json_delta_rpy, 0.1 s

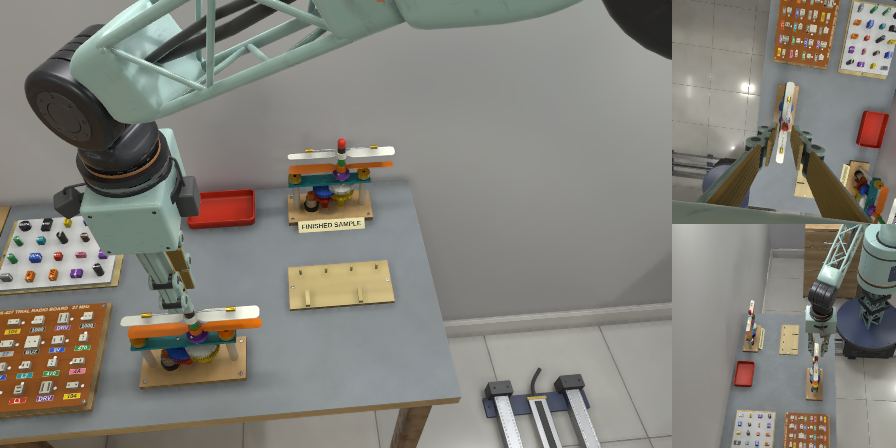R 538 -784 239, 0 0 -100, -50 -86 0, 28. Base. Camera 600 -331 879, -37 -51 -78, -81 58 1

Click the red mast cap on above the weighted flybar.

{"arm": {"position": {"x": 4.7, "y": 8.0, "z": 20.0}, "rotation": {"roll": -0.1, "pitch": -0.1, "yaw": 0.0}, "grip": 0.38}}
